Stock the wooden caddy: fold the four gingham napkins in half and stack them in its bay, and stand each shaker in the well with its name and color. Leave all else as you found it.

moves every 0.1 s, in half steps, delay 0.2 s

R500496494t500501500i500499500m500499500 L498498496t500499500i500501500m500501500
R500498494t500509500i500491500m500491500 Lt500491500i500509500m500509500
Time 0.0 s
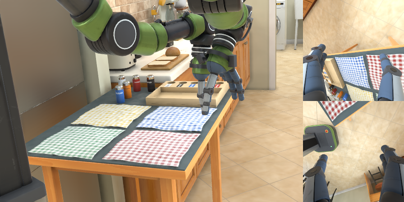C517 R541586509500600500572500570126t500425646i512574647m488574647e529507441 L543593555535588533437548438126t500575645i512426647m488426647e473530486

R502498495502502499500t500512500i500488500m500488500 L497498497500498500500t500488500i500512500m500512500
R507502495503506497500t500511500i500489500m500489500 L496498500502494499500t500489500i500511500m500511500
R511504495504510494500t500510499i500490499m500490499 L494498500501492497500t500489500i500511500m500511500
R517508495505514491500t500511500i500489500m500489500 L492500501503488497500t500489500i500511500m500511500
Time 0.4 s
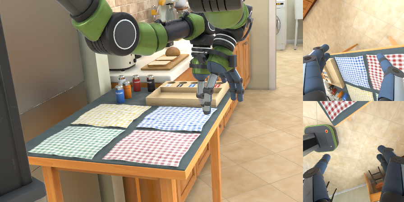C517 R541586509501600500573500569109t500436646i512562647m488562647e529507441 L543593555534588533438548438110t500564646i512437647m488437647e473530486

R524510494507516491500t500511500i500489500m500489500 L487502501502484495500t500489500i500511500m500511500
R527514493510520487500t500512500i500488500m500488500 L484502502502478495500t500489500i500511500m500511500
R531516491511524485500t500511500i500489500m500489500 L481502501501474493500t500489500i500511500m500511500
R532518489512530482500t500511500i500489500m500489500 L478502500501472493500t500489500i500511500m500511500
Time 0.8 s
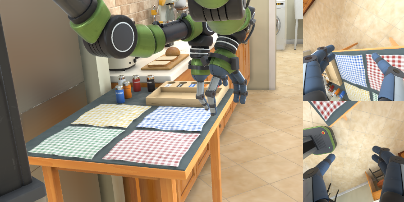C517 R545588509506600503578493562084t500448646i512550647m488550647e529512438 L541593556533587537445550433085t500552646i512449647m488449647e471532485

R532520489512534482500t500511500i500489500m500489500 L477504497502468490500t500489500i500512500m500512500
R530520483515538483500t500509499i500493499m500493499 L476506495502464490500t500496500i500503500m500503500
R526522478516542482500t500503500i500497500m500497500 L474508489502462488500t500483497i500513498m500513498
R518520471516544482500t500508499i500494499m500494499 L474506485500460489500t500497499i500502499m500502499
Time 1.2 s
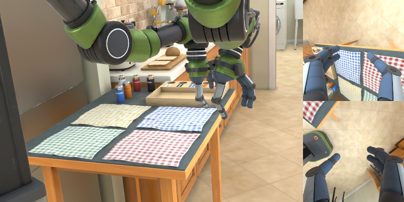C517 R551591508517598508587481546059t500461646i512538647m488538647e528521430 L538594556530585544460553425062t500540646i512461647m488461647e467536482

R509520466515544485500t500518496i500486498m500486498 L474508478497460488500t500485497i500512498m500512498
R501518461516544487500t500506499i500495500m500495500 L476508473497460488500t500505501i500498501m500498501
R493518457515542489500t500495501i500503501m500503501 L477508466495460489500
R483516455516542491500 L480510458495462489500
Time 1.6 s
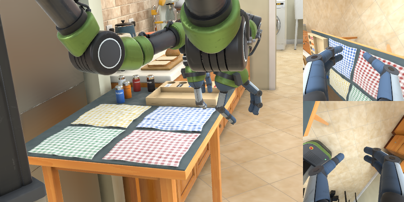C517 R554595504527596510593471524040t500472644i512530645m488530645e526530422 L534596554525584549479554418045t500530644i512468646m488468646e464539479

R474514452515540494500 L483510453494462490500
R464514450514540496500 L485510448494464490500t500501500
R458512446514538496500 L485510443492466490500
R450512443513538499500 L486510436489466489500
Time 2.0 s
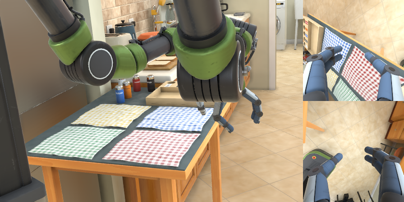C517 R551597497535593511594465498054t500464646i512535647m488535647e521540410 L530598548519584551502552414055t500537645i512465647m488465647e459544473

R444512439513536501500 L487510434489466489500
R434510436513534505500 L489510427487468490500
R431510433511534506500 L489510422487470490500
R426508431510532509500 L491508417485470491500
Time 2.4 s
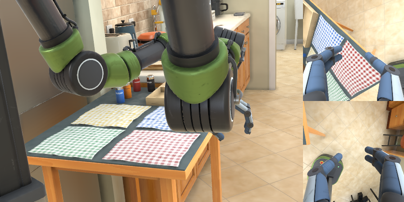C517 R541600487537592510590467472055t500464646i512535647m488535647e513549393 L528600536513586549524545414055t500537645i512465647m488465647e453548465

R421508429509530511500 L492508412484472492500
R417508426509528511500 L491508406482472492500
R414506423508526514500 L491508402482474492500
R410506419506526515500 L489506396481476495500
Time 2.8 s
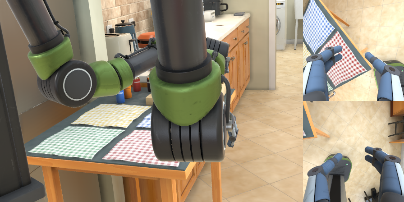C517 R530601477534593509586473456055t500464646i512535647m488535647e509553382 L527601524510589544539537416055t500537645i512465647m488465647e449551460

R408504415505524517500 L488506394479476496500
R407502413505522517500 L488504388477478497500
R408502410503520518500 L484504385477478497500
R407500407501518519500 L483500381477480497500
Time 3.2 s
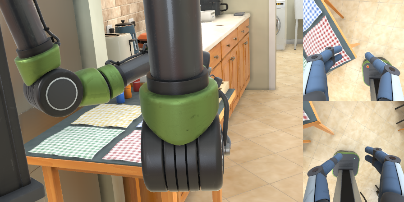C517 R513602462526596508580483442055t500464646i512535647m488535647e504555361 L524603504506594533553525419055t500537645i512465647m488465647e441553451

R408498404500518522500 L480500380476482499500
R414498404498516522500 L478498381476484499500
R419496406496512521500 L476496386477486501500
R431496412495510519500 L476494395477488501500
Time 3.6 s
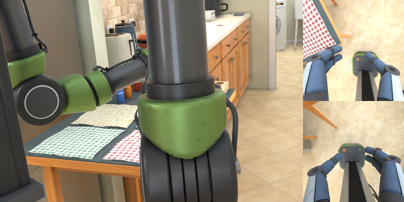C517 R497602446516598506574492434055t500464646i512535647m488535647e505553345 L521603484504598521562514423055t500537645i512465647m488465647e433554445

R438496420494508518500 L475494404479490502500
R448496428495508515500 L476494417481492501500
R456496436495506513500 L478494427484492502500
R464496446496504510500 L481494439486494504500
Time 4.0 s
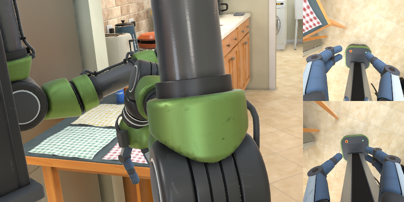C517 R486602432506600503571498430055t500464646i512535647m488535647e509550333 L517602467502600509567505426055t500537645i512465647m488465647e426555441

R471496456497502508500 L484494450488496503500
R480496467496502506500 L486496462490498502500
R486498478 L489498474
R492498486 L494498485
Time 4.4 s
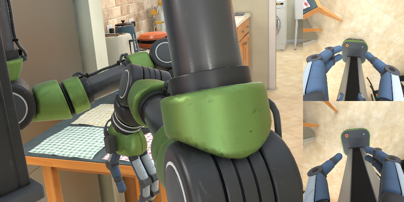C517 R481601424501600501570500428055t500464646i512535647m488535647e513547327 L515601458500600502569501428055t500537645i512465647m488465647e422554440

hold
hold
hold
hold
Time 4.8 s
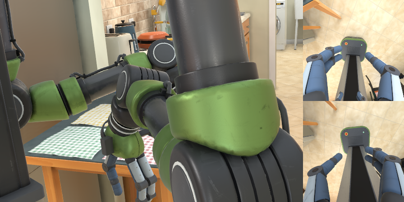C517 R480601422500600500570500428055t500464646i512535647m488535647e514547326 L514601456500600500569500428055t500537645i512465647m488465647e421554440

hold
hold
R496500500
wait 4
B501498502
B504494506
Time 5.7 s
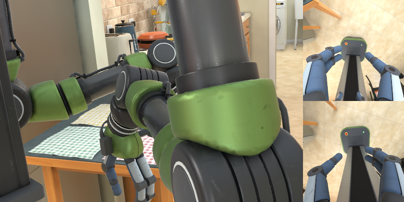C517 R480601422500600500570500428055t500464646i512535647m488535647e514547327 L514601456500600500569500428055t500537645i512465647m488465647e421554440

B507488512
R504498498501500502500 B511482519
B516475525
B520469531
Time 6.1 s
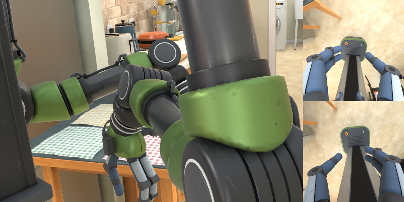C517 R482601422501600500571499430055t500464646i512535647m488535647e518547327 L515601456500600500571500430055t500537645i512465647m488465647e423554438

B523464537
B526460542
B529456546
B532452550
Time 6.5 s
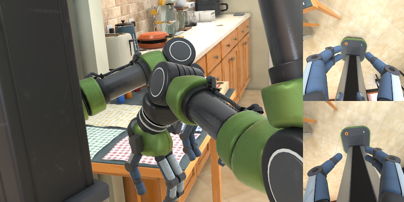C517 R497601421500600500579500438055t500464646i512535647m488535647e544547331 L526601459500600500578500438055t500537645i512465647m488465647e437554430

B535448555
B537445558
B539443561
B540441562
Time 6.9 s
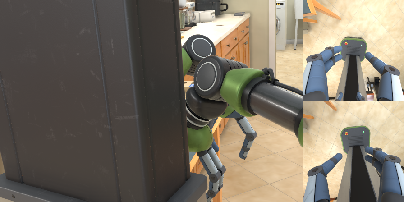C517 R516601423500600500588500452055t500464646i512535647m488535647e578547342 L539601465500600500587500451055t500537645i512465647m488465647e456554423

B541440564
B541439564
B542439565
B542439564
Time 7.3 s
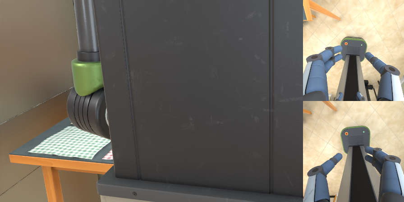C517 R539601430500600500595501469055t500464646i512535647m488535647e615547361 L554601475500600500595500468055t500537645i512465647m488465647e480554418

B541441563
B539442561
B537444559
B536447556
